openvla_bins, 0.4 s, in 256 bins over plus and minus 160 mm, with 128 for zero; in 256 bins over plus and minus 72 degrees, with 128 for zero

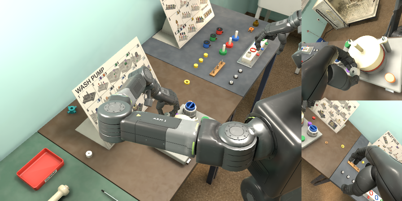R 473 -206 1284, -1 69 72, -90 -32 30, 62, tips 15 9 124, 24 85 126, 6 85 125, -10 40 66, -22 39 60. L 66 56 1300, -1 69 73, -99 7 -8, 18, tips 16 -29 124, 24 -62 125, 6 -62 125, -10 -41 57, -21 -40 52. Base. Camera 1927, 1 -69 -72

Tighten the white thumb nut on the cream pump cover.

128 128 128 128 128 128 164 128 128 128 128 128 128 128 128 128 128 128 128 128 128 128 128 128 128 127 184 186 8 128 128 128 128 128 128 128 128 128 128 128 128 128 127 127 128 128 128
